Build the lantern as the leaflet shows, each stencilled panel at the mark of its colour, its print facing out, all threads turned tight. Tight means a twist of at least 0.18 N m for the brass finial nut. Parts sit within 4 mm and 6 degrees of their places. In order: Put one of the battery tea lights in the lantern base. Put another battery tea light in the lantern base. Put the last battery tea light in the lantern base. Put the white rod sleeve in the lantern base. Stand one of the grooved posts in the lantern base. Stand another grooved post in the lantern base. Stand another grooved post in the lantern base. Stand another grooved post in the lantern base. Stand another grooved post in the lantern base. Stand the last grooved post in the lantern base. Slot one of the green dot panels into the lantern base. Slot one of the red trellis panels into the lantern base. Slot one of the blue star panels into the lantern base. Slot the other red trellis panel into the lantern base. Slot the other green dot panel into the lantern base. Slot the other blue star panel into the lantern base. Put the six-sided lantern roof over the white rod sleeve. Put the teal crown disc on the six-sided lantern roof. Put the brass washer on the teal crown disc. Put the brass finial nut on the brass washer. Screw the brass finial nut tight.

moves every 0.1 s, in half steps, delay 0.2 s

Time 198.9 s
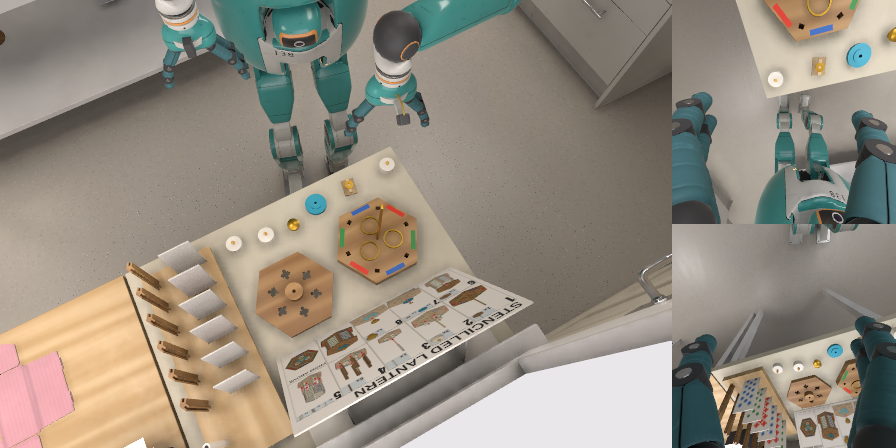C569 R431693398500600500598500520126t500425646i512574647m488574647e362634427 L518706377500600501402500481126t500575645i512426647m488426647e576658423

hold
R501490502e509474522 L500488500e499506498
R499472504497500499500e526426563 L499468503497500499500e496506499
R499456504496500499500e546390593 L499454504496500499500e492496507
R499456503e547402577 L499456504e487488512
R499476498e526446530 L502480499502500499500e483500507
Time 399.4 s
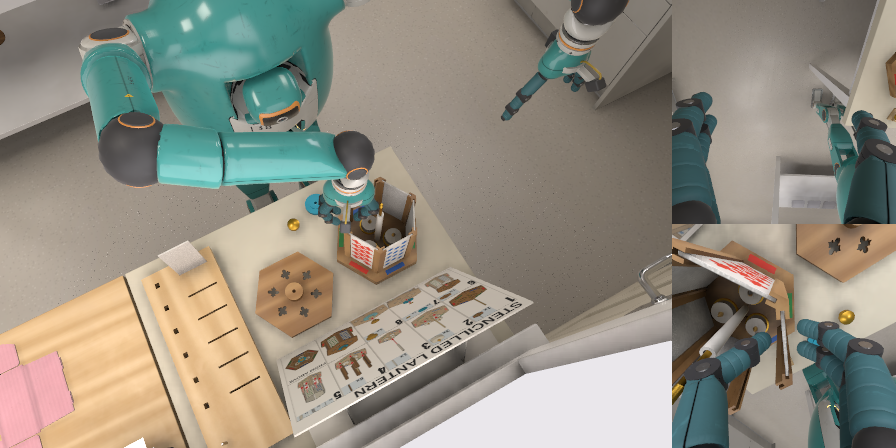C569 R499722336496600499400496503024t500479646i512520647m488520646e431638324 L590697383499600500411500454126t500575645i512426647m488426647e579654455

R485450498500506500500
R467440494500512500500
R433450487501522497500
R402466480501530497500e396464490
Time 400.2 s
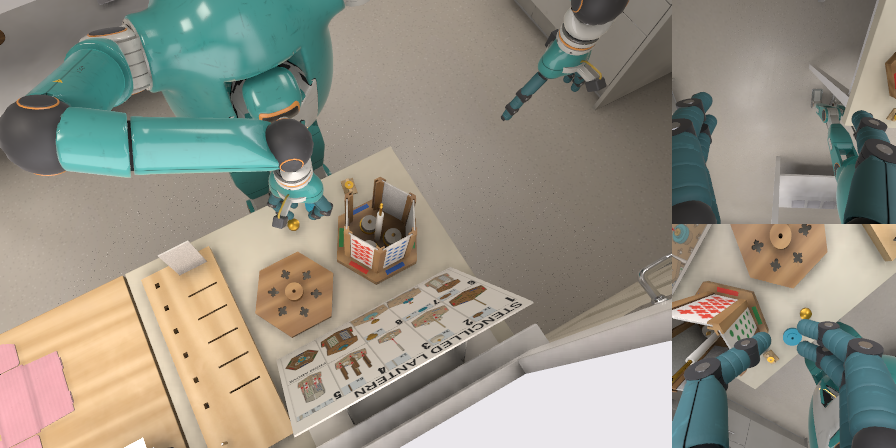C569 R471707331499600499406500534024t500479646i512520647m488520646e401626324 L589697383499600500411500454126t500575645i512426647m488426647e579654455

R383500480500546500500
R383500480500546500500
R384504478499544498500
R386508477497540499500
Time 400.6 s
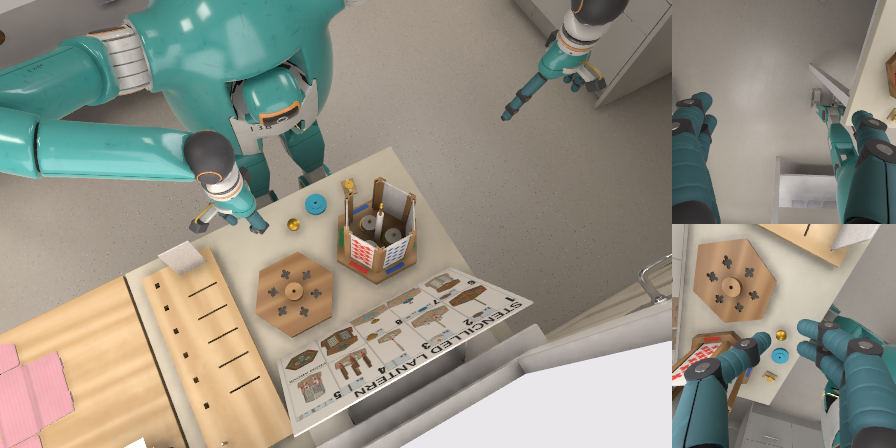C569 R445707326501600499424502564024t500479646i512520647m488520646e372628327 L590697383499600500411500454126t500575645i512426647m488426647e579654455

R392514481498536501500
R402522482498532501500
R424532486498524501500
R447538491501516502500
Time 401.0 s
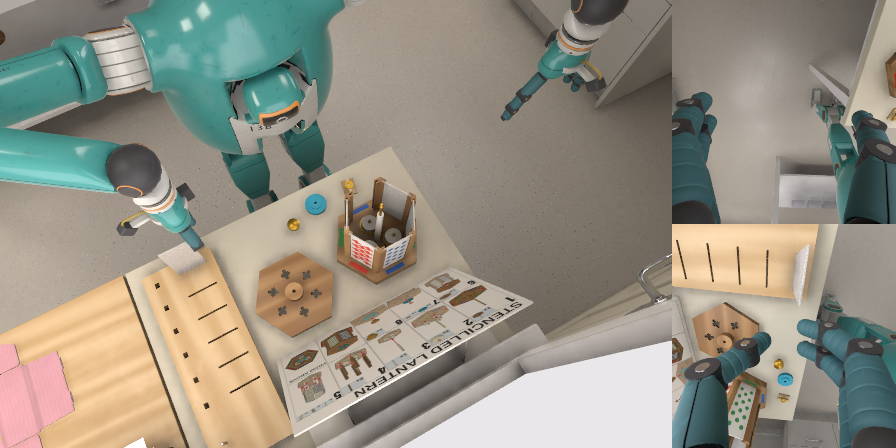C569 R421710322502600496445504583024t500479646i512520647m488520646e347640336 L589697383499600500411500454126t500575645i512426647m488426647e579654455

R471534494501510502500
R489528497500506500500
hold
R500504500
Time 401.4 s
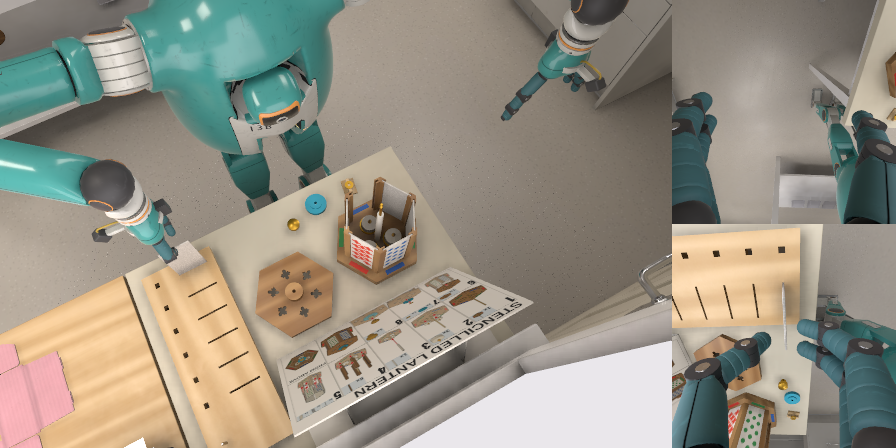C569 R414718320502600497453504588024t500479646i512520647m488520646e341646340 L590697383499600500411500454126t500575645i512426647m488426647e579654455

hold
hold
R502508499498500501500t500501500i500498500
R502520499t500505499i500496499m500497500
R500528500t500504500i500496500
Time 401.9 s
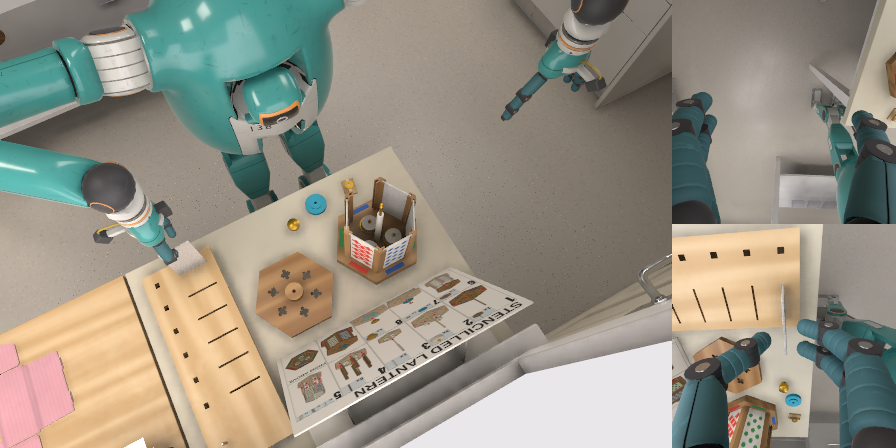C569 R414718320502600496453504588024t500479646i512520647m488520646e341646339 L590697383499600500411500454126t500575645i512426647m488426647e579654455

R500532500t500502499i500498499m500499499
R500526500t500505499i500495499m500496499
R500518500497500499500t500501500i500499500m500499500
R500510500t500503499i500497499m500497500
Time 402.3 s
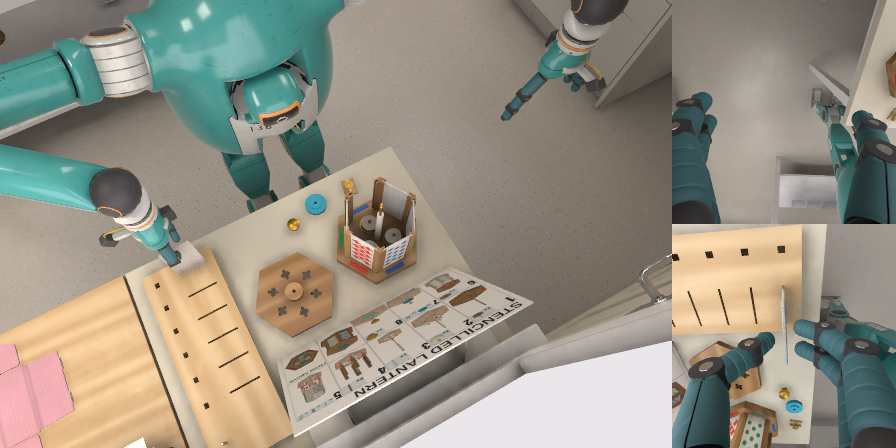C569 R414725320502600496453505588017t500483645i512516646m488518646e342646338 L590697383499600500411500454126t500575645i512426647m488426647e579654455

R500504500500500500500t500498501i500501501m500500501
R500500500
hold
Rt500503500i500496500m500496500
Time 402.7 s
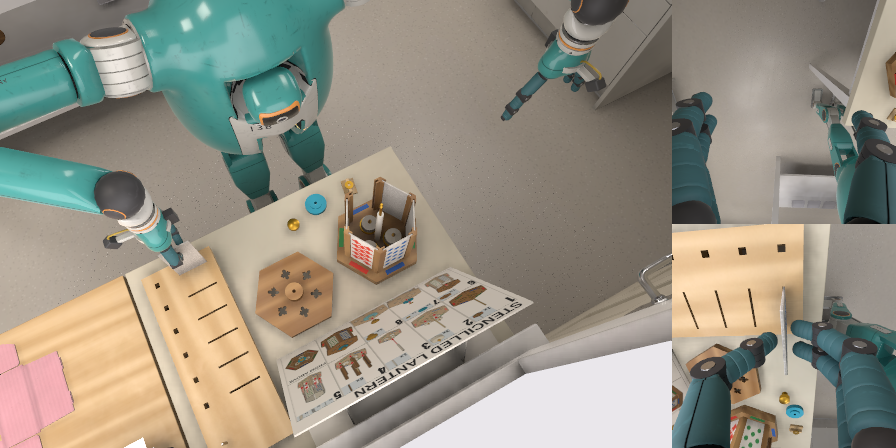C569 R414727320502600495453505588014t500485645i512515646m488516646e342647337 L589697383499600500411500454126t500575645i512426647m488426647e579654455

Rt500505500i500494500m500495500
Rm500495500
Rt500505500i500494500m500495500
Rt500505500i500494500m500495500
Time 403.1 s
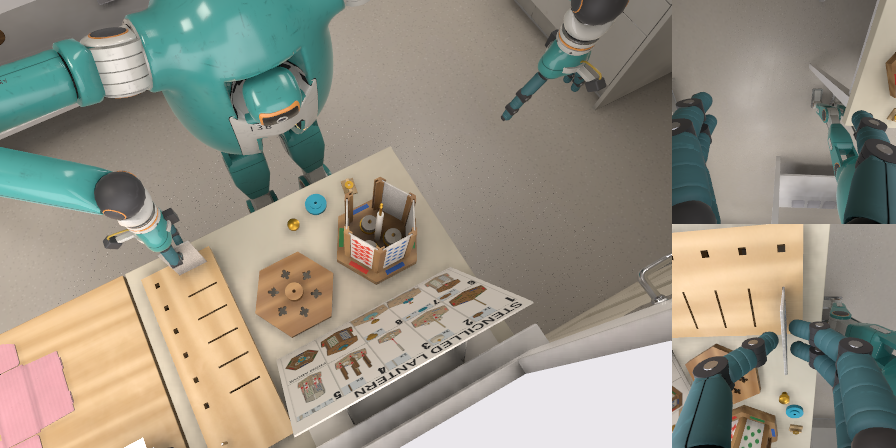C569 R414726320502600495453505588007t500488645i512511647m488512647e342647338 L590697383499600500411500454126t500575645i512426647m488426647e579654455

Rt500505500i500494500m500495500
R500496500t500499500i500499499m500495500
R500484500t500503498i500497498m500498499
R503466501t500507497i500495497m500497498
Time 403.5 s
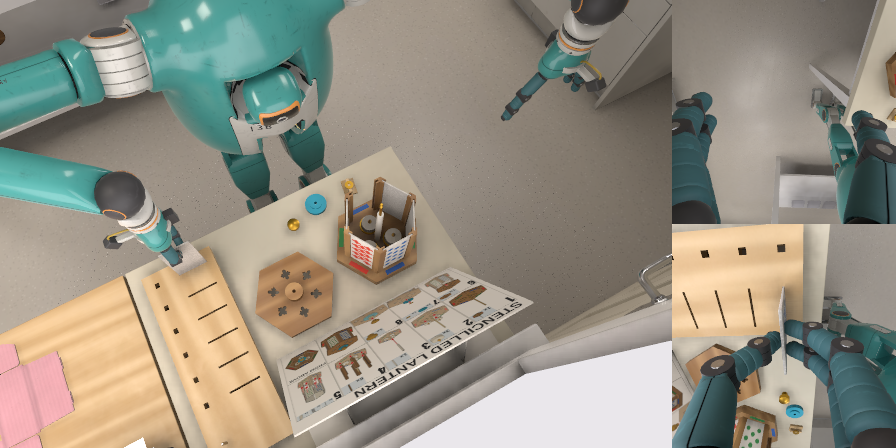C569 R414726320502600495453505588000t500490646i512508648m488508647e342647338 L590697383499600500411500454126t500575645i512426647m488426647e579654455

R512444505t500510495i500493497m500496497
R528428508t500509496m500495497
R558428518503500501500i500493497m500494497
R588434527e581434464
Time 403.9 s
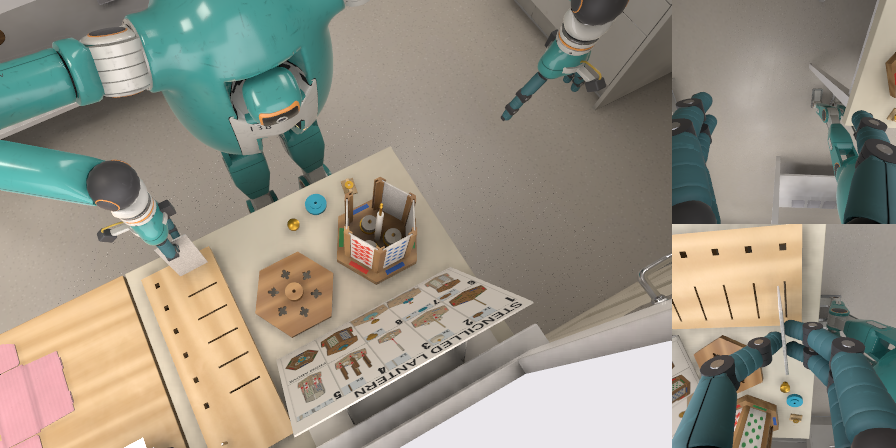C569 R417715321502600495453506588000t500492645i512507647m488508646e343644338 L589697383500600500411500454126t500575645i512426647m488426647e579654455

R604444532503500503500e603428462
R609454535504500501500e613432471
R609458535504500501500e615442479
R609456533504500501500e615446491
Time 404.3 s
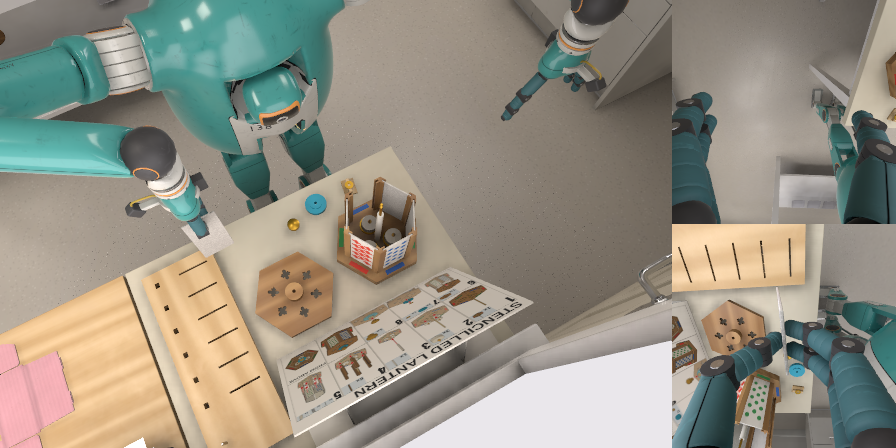C569 R435703327500600497453503588000t500492645i512507647m488508646e358633332 L590697383500600501411500454126t500575645i512426647m488426647e579654455

R607458536504500501500e613456498
R609456535
R609456535504500501500
R609458535
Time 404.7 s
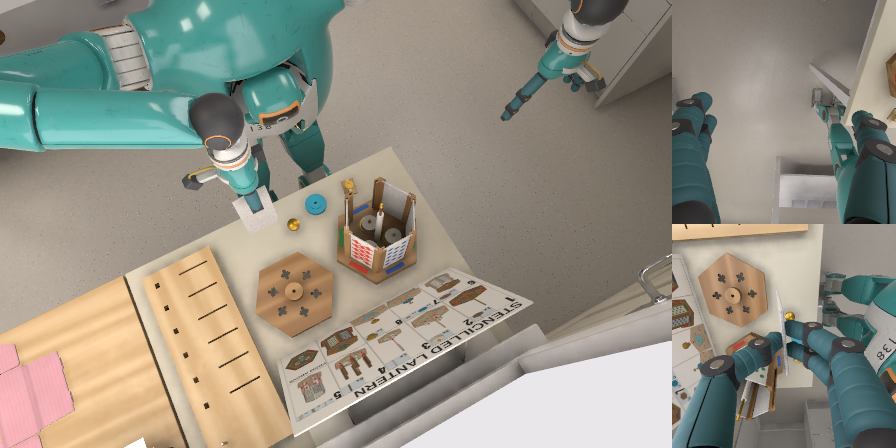C569 R463692336499600499453500588000t500492645i512507647m488508646e390619330 L590697383500600500411500454126t500575645i512426647m488426647e579654455

R609458535504500499500
R607458534502500499500e604488530
R604462532503500501500e601494535
R598470532e595502535
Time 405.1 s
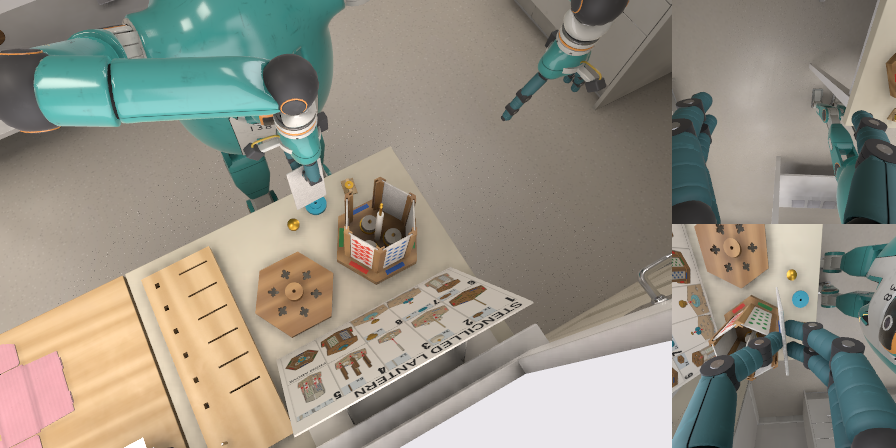C569 R487683344498600503453497588000t500492645i512507647m488508646e414616334 L590697383500600501411500454126t500575645i512426647m488426647e579654455

R582492527502500499500e580510527
R560512519
R534526508
R514524504
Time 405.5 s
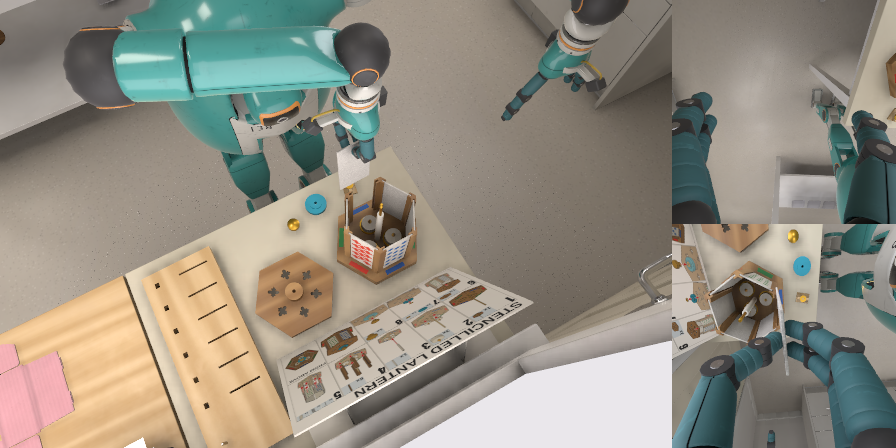C569 R505681351497600505453494588000t500492645i512507647m488508646e432618341 L590697383499600501411500454126t500575645i512426647m488426647e579654455

R502516499
hold
R500502500
hold
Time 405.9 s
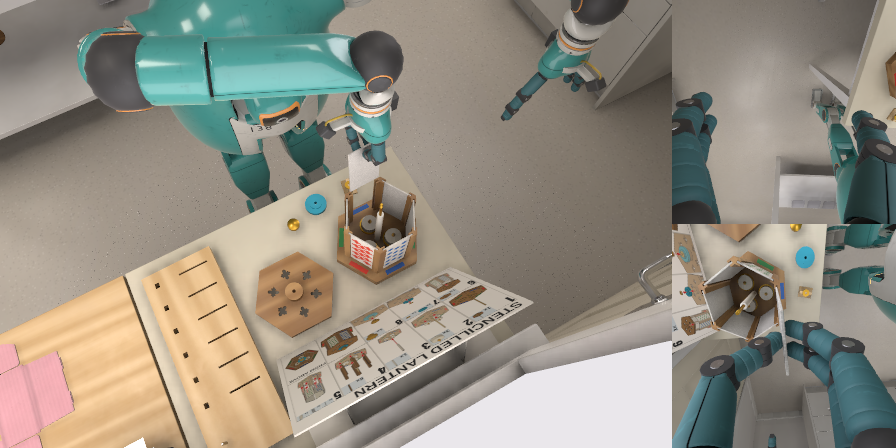C569 R506684351497600504453495588000t500492645i512507647m488508646e434619340 L589697383499600500411500454126t500575645i512426647m488426647e579654455

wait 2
R499500498503500501500
R499500496503502501500
R501502496503502501500
R501502496505504503500
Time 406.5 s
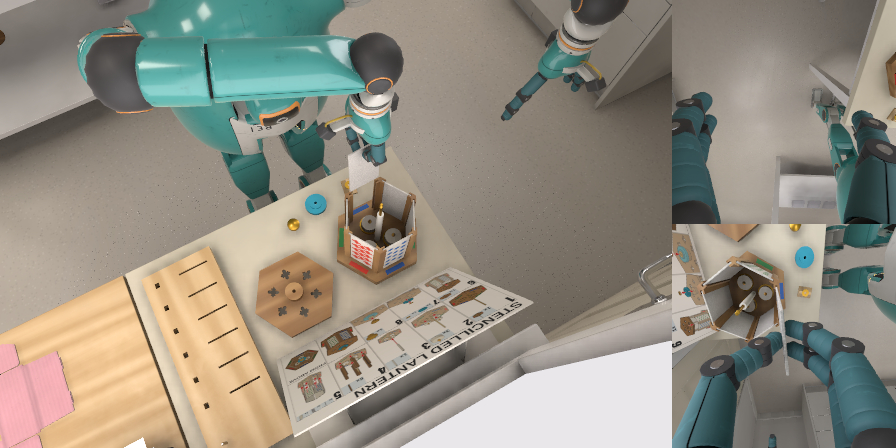C569 R506684351497600506453494588000t500492645i512507647m488508646e434620340 L590697383499600500411500454126t500575645i512426647m488426647e579654455

R499504498
R499508498
R500510500
R500510500
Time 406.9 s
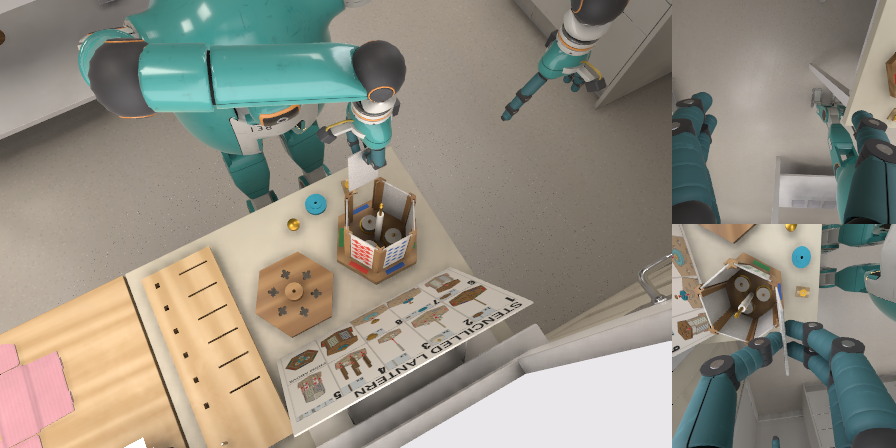C569 R507685350496600508455491589000t500492645i512507647m488508646e434621339 L590697383499600500411500454126t500575645i512426647m488426647e579654455

R500510500
R500508500
R500506500
R500504500
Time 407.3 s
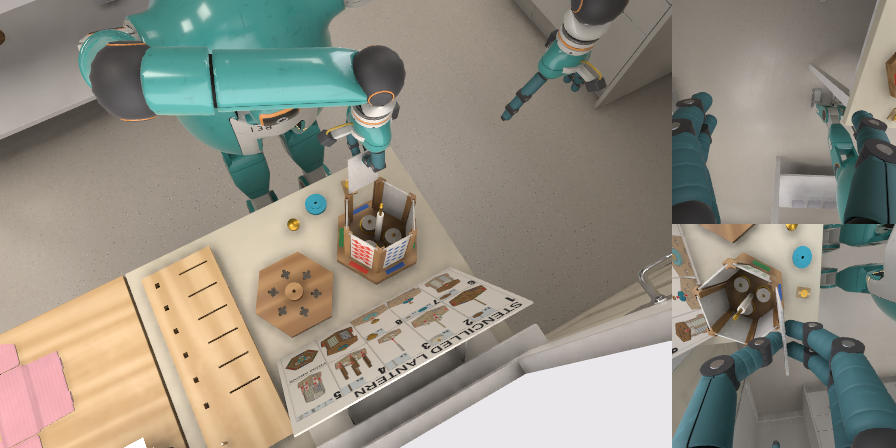C569 R506687350496600508455491589000t500492645i512507647m488508646e435622339 L590697383499600500411500454126t500575645i512426647m488426647e579654455

R500506500
R500510500
R500500500
hold
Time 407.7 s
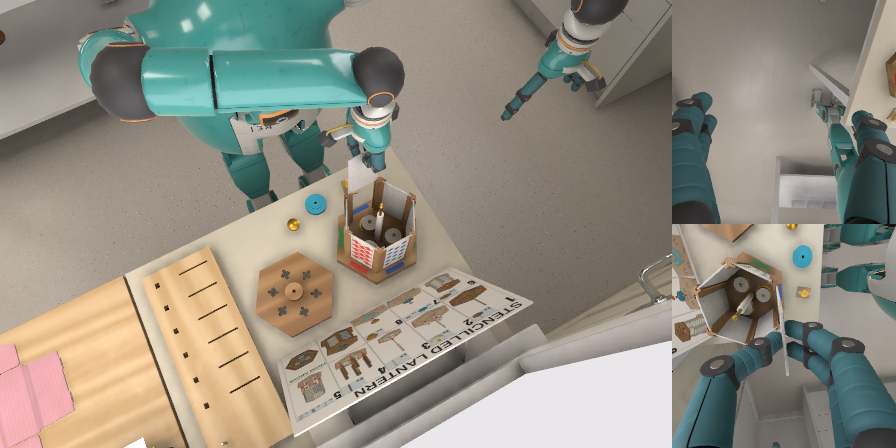C569 R507688350496600508455491589000t500492645i512507646m488508646e435622338 L589697383499600500411500454126t500575645i512426647m488426647e579654455

hold
R500500500
hold
hold
R499494498
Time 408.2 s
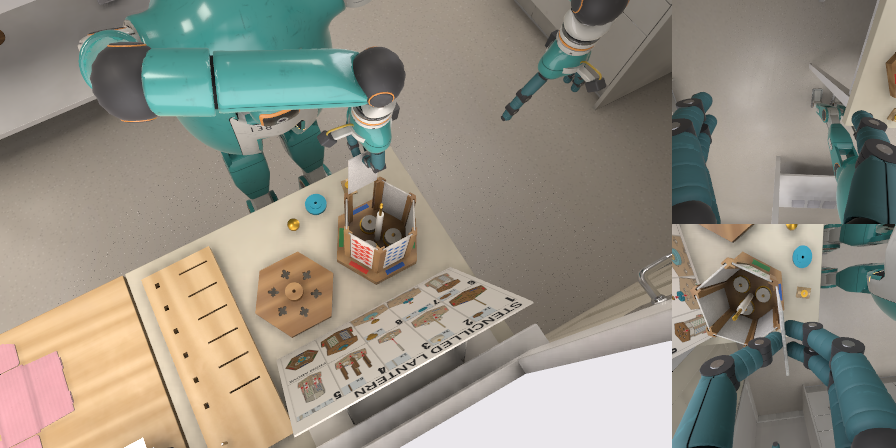C569 R506688350496600508455491589000t500492645i512507646m488508646e435622338 L590697383499600500411500454126t500575645i512426647m488426647e579654455

R499488498
R500490500
hold
hold
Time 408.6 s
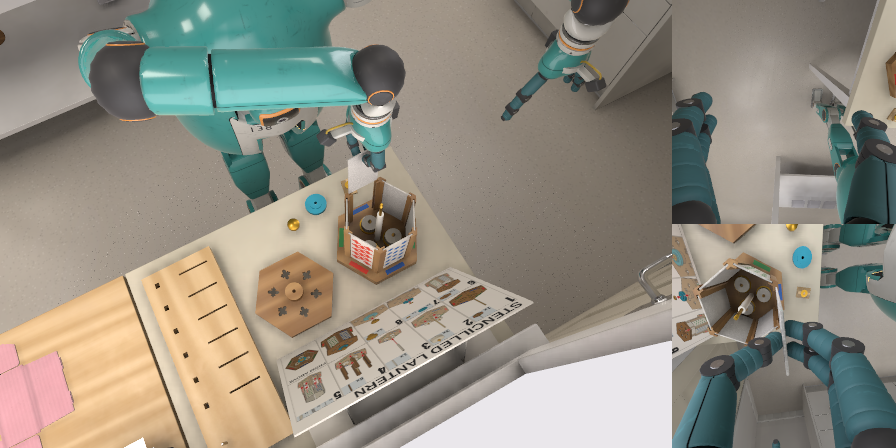C569 R506686350496600508455491589000t500492645i512507646m488508646e434621339 L590697383499600500411500454126t500575645i512426647m488426647e579654455

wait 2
R503500501498500501500
R503502501
R500504500
R500506500500502500500
R500506500
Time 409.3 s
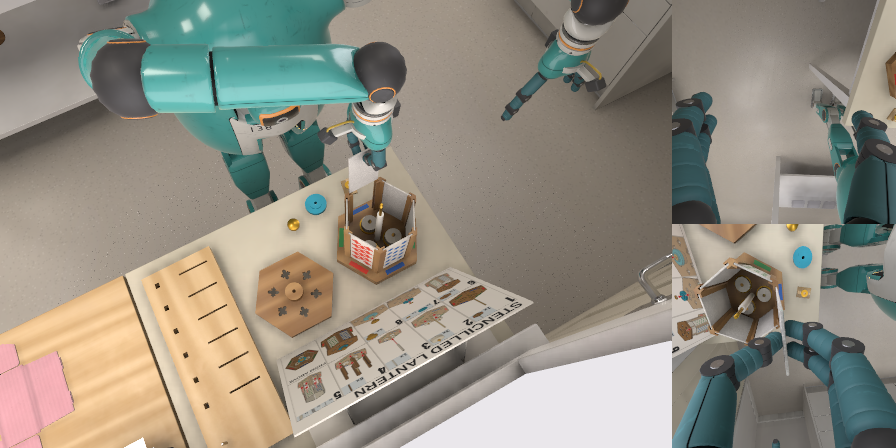C569 R507686350496600507455492589000t500492645i512507646m488508646e435621339 L590697383499600500411500454126t500575645i512426647m488426647e579654455

R500506500
R500504500
R500506500
R500508500
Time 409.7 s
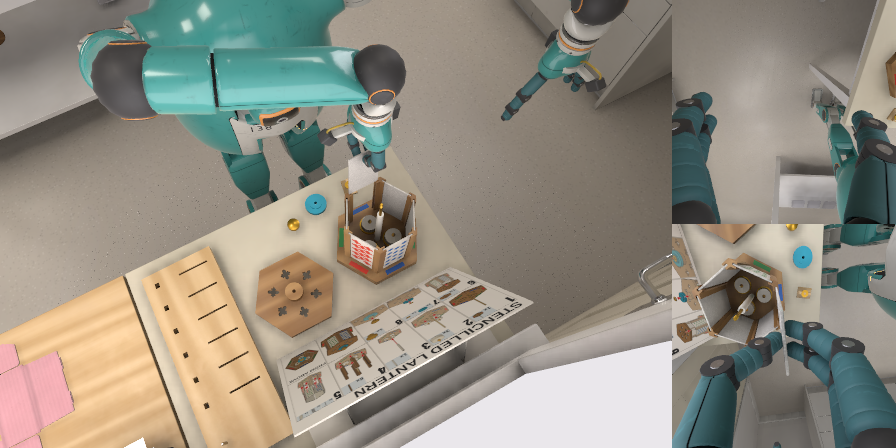C569 R507688350496600507456492589000t500492645i512507646m488508646e435622339 L590697383499600500411500454126t500575645i512426647m488426647e579654455

R500508500
R500504500
hold
hold
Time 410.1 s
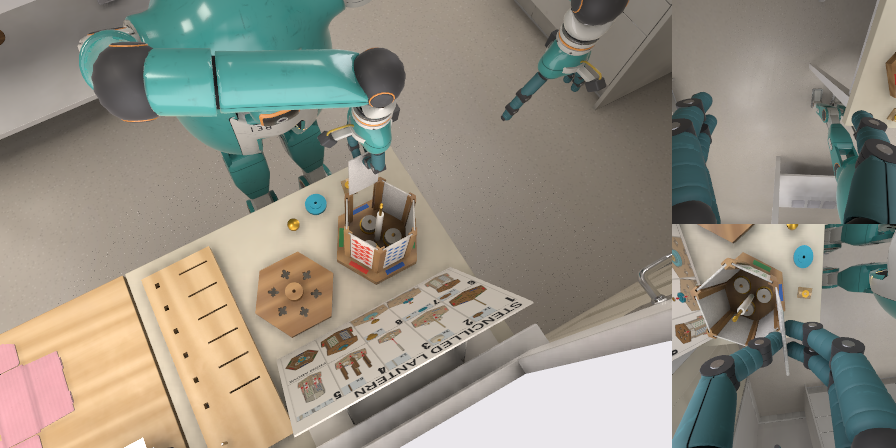C569 R507689350496600507456492589000t500492645i512507646m488508646e435622339 L590697383499600500411500454126t500575645i512426647m488426647e579654455

R500514500
R500532500
R500550500
R500560500
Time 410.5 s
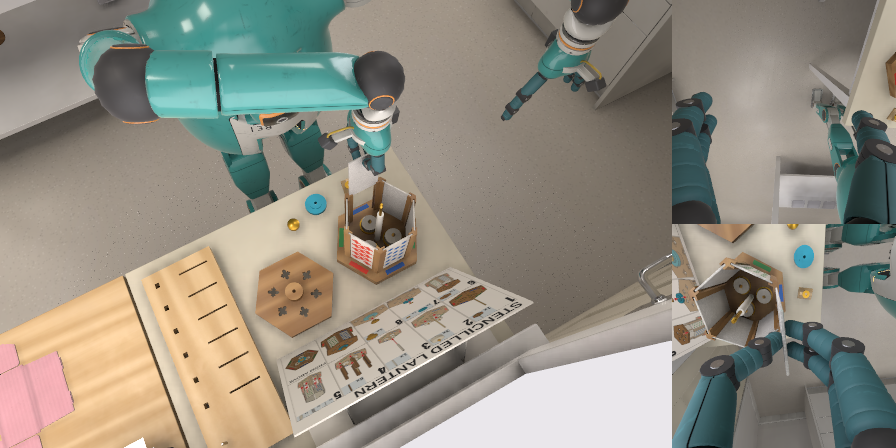C569 R507693350496600507456492589000t500492645i512507646m488508646e436623338 L590697383499600500411500454126t500575645i512426647m488426647e579654455

R500570500
R500570500
R500570500
R500568500
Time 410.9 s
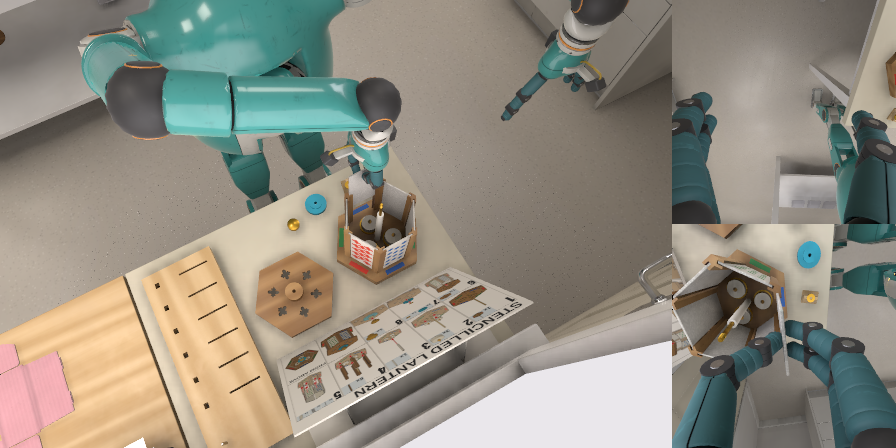C569 R507707350496600507456492589000t500492645i512507646m488508646e438629335 L590697383499600500411500454126t500575645i512426647m488426647e579654455

R500558500
R500544500
R500530500
R500518500
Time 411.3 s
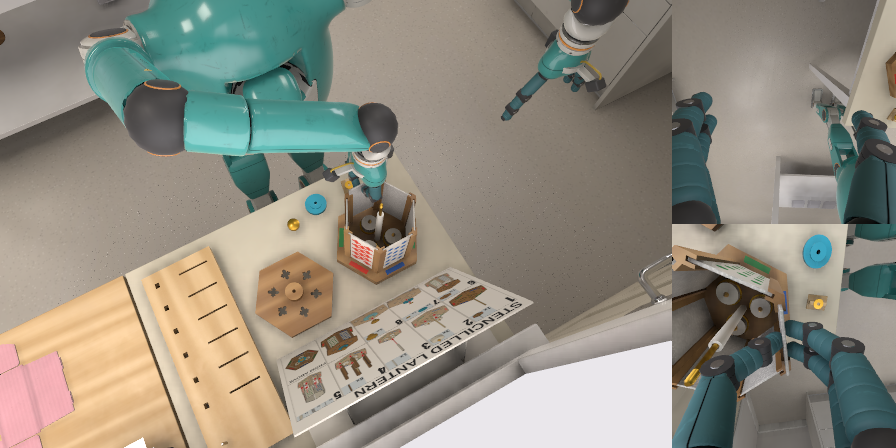C569 R507720350496600507456492589000t500492645i512507646m488508646e441634333 L590697383499600500411500454126t500575645i512426647m488426647e579654455

hold
hold
hold
Rt500504499i500497499m500497499
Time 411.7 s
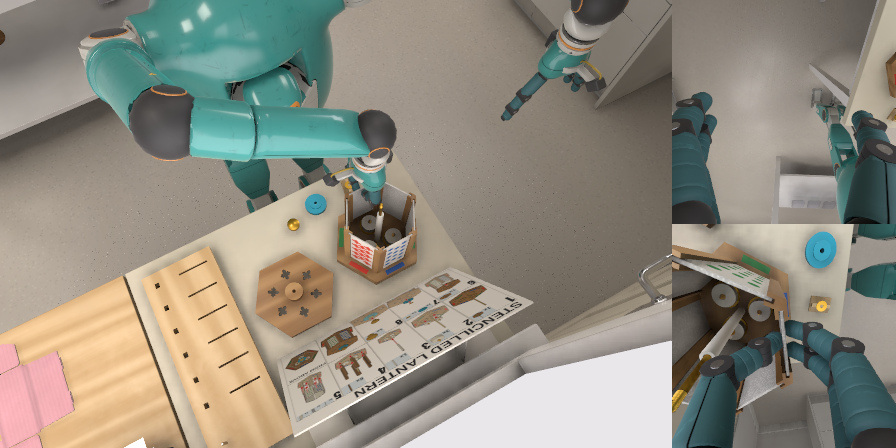C569 R507722350496600507456492589000t500492645i512507646m488508646e441635332 L590697383499600500411500454126t500575645i512426647m488426647e579654455

Rt500501500i500499500m500499500
Rt500499500i500501500m500502500
Rt500497500i500503500m500503500
Rt500496499i500504499m500504499
Rt500492500i500509500m500508500
Rt500484500i500517500m500516500
Rt500479500i500522500m500521500
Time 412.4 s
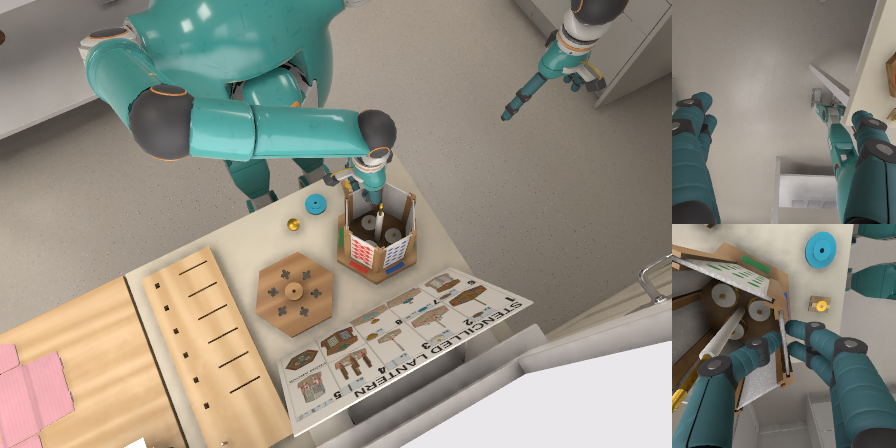C569 R507722350496600507456492589006t500488645i512510646m488511646e441635332 L590697383499600500411500454126t500575645i512426647m488426647e579654455

Rt500483500m500517500
R501500497t500487500
Rt500491500
Rt500493500
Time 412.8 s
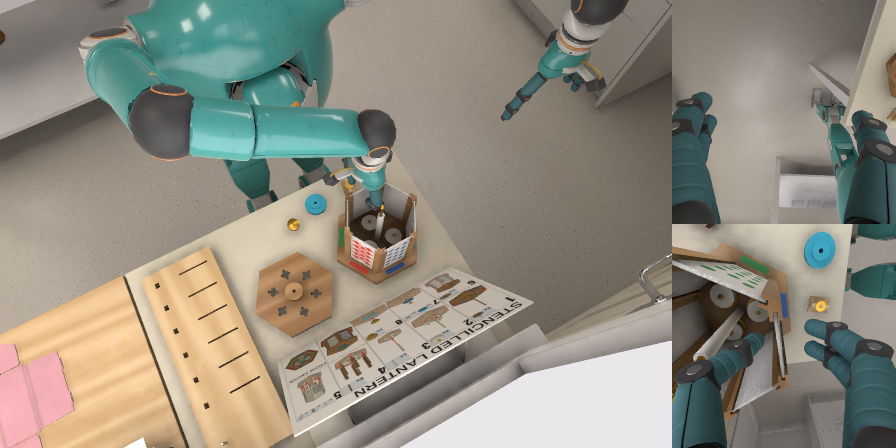C569 R507722351496600507456492589046t500468645i512531647m488532646e441635333 L589697383499600500411500454126t500575645i512426647m488426647e579654455

hold
hold
R501490497t500498500
R501478497t500499500
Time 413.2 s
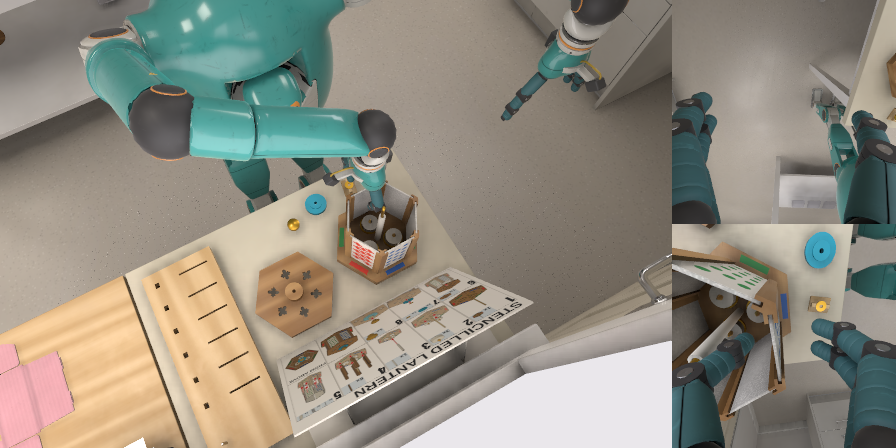C569 R507722350496600507456492589054t500462645i512534646m488534646e441635332 L589697383499600500411500454126t500575645i512426647m488426647e579654455

R495464489t500500501e485478505
R484456476499502498500t500501500
R465458454497506499500
R443476430498510501500t500501499
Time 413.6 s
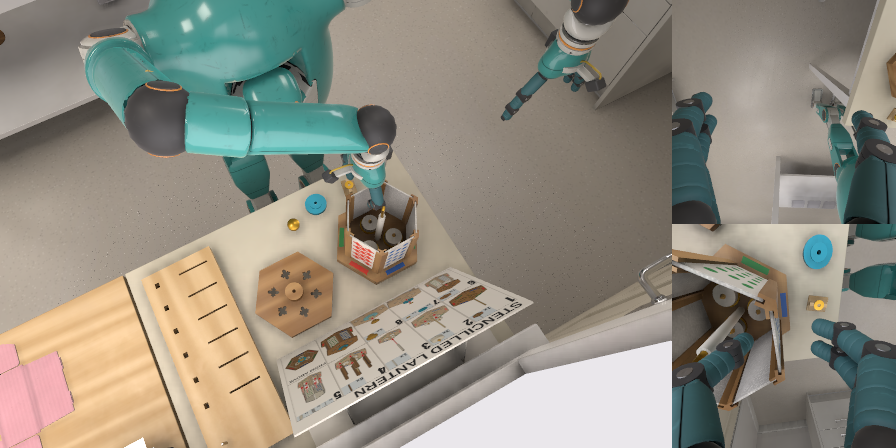C569 R506717349496600507456492589054t500462646i512534646m488534646e438631333 L590697383499600500411500454126t500575645i512426647m488426647e579654455

R431490415497512499500t500502500
R426496412497514499500
R426502412496516499500
R429512413496516499500
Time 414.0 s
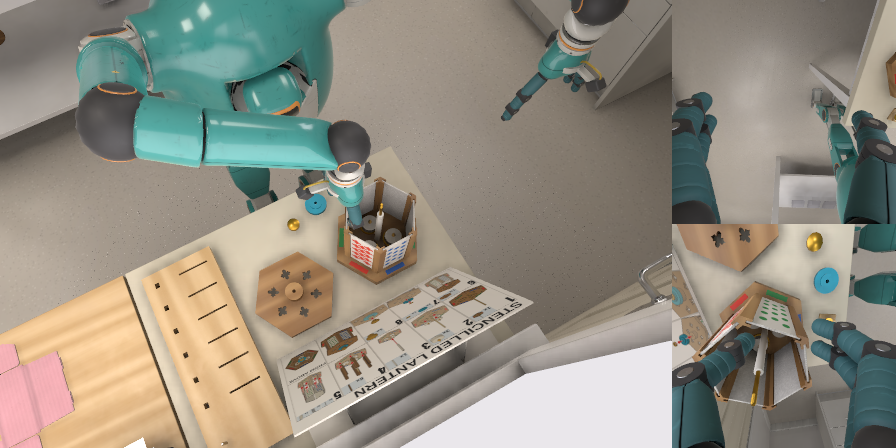C569 R493712333498600505463495593053t500464645i512534646m488534646e421629326 L590697383499600500411500454126t500575645i512426647m488426647e579654455

R433528418496516501500
R436550423496516501500e454520479
R447568439496514499500e469524480
R464580457496514499500e488530481
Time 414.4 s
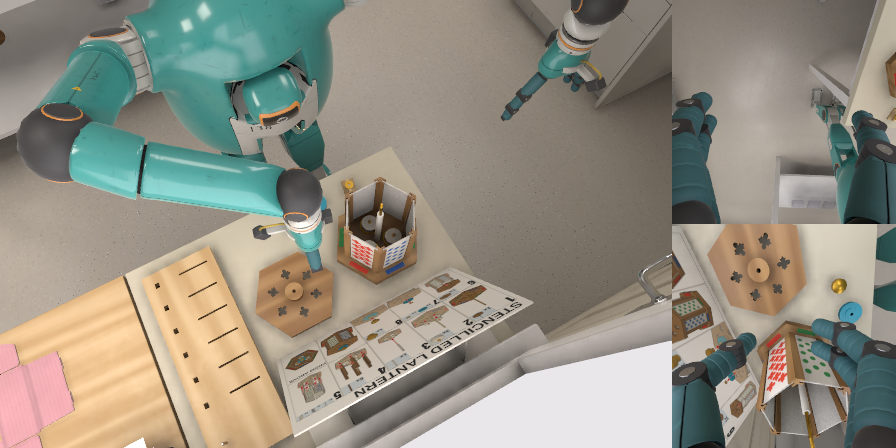C569 R478716314499600503475497597052t500465646i512534646m488534646e408632321 L589697383499600500411500454126t500575645i512426647m488426647e579654455

R479580473497512499500e503534482
R490570487497508499500
R496554495
R498540501498502501500
